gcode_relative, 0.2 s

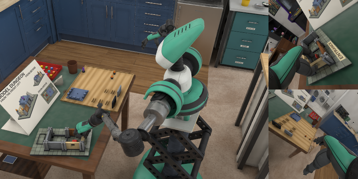R 336 -341 316, 1 0 -100, 98 20 1, 96, tips 15 -12 123, 21 106 124, 4 106 125, -13 107 122, -28 104 102. L 454 373 74, 6 6 -100, -89 -44 -8, 15, tips 16 -33 124, 24 -62 125, 6 -63 125, -10 -42 57, -22 -41 52. Base. Camera -204 1206 1255, 30 -72 -62, -91 -42 4

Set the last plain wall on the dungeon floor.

T2 G91 G1 X-0.3 Y-0.3 Z5.1 A0.0 B0.0 C0.0 S18.0
T2 M100 (thumb) -0.6 1.1 0.0
T2 M100 (index) 0.1 -1.1 0.0
T2 M100 (ring) 0.1 0.3 2.7
T2 M100 (little) 0.4 1.0 2.9
